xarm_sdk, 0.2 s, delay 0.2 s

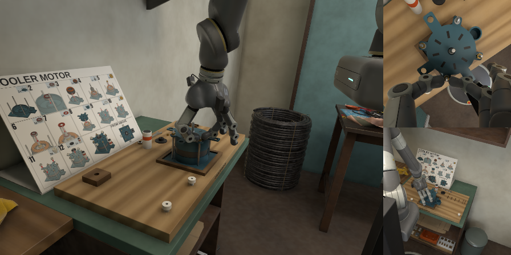R 471 10 116, 12 -15 -98, -70 -71 3, 7, tips 0 -18 158, 30 96 176, 0 13 159, -30 96 176. Camera 305 635 379, 28 -90 -34, -95 -32 6
arm.set_servo_cartesian([471.4, 9.6, 115.8, 178.3, -11.0, -44.0])
arm.set_gripper_position(41)
arm.move_thumb(0.0, -17.6, 158.3)
arm.move_index(30.3, 96.3, 175.9)
arm.move_middle(0.0, 13.1, 159.5)
arm.move_ring(-30.3, 96.0, 175.7)

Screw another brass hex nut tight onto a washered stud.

arm.set_servo_cartesian([472.4, 8.4, 115.6, 170.5, -5.6, 7.3])
arm.move_thumb(0.0, -16.5, 158.3)
arm.move_index(30.3, 120.6, 160.5)
arm.move_middle(0.0, 14.2, 160.4)
arm.move_ring(-30.3, 122.3, 158.5)
